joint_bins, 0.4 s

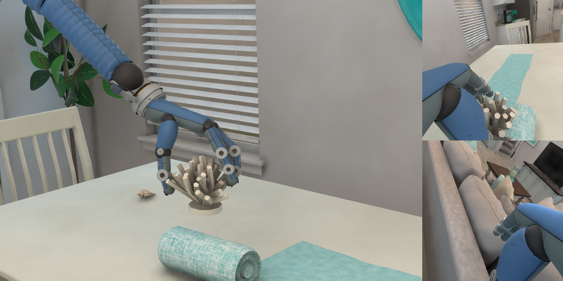R joints 125 0 53 105 77 55 -70, 629 104 294, 0 0 -100, 100 0 0, 154, tips 26 -17 196, 37 167 199, 7 168 200, -22 168 194. L joints 131 56 -37 64 -31 2 60, 505 1139 216, 38 10 -92, -8 -99 -14, 122, tips 27 -8 198, 38 -161 200, 5 -151 200, -22 -152 194. Torso joints 340. Camera 2025 1189 678, -97 -1 -23, 0 100 -4

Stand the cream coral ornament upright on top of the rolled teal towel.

128 128 128 129 128 128 128 255 128 128 128 128 128 128 128 128 128 128 128 128 97 130 162 99 129 114 124 178 128 128 128 128 128 128 128 128 128 128 128 128 128
